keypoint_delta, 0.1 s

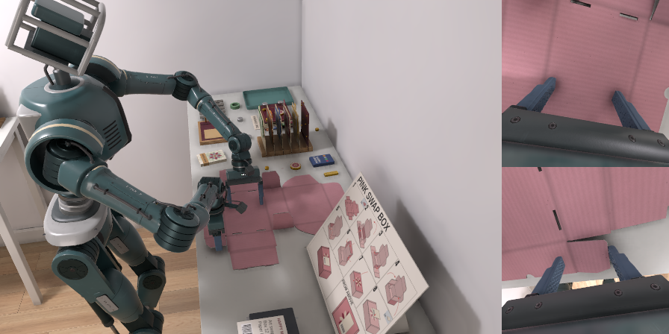R -158 997 1092, -1 99 11, 14 11 -98, 73. L -73 1010 1271, 4 94 -34, -99 0 -12, 95. Base. Camera 1027, -3 56 83, 100 6 0

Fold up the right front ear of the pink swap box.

R502475502498489508493503541 L498512499496500497505501499 B500500500
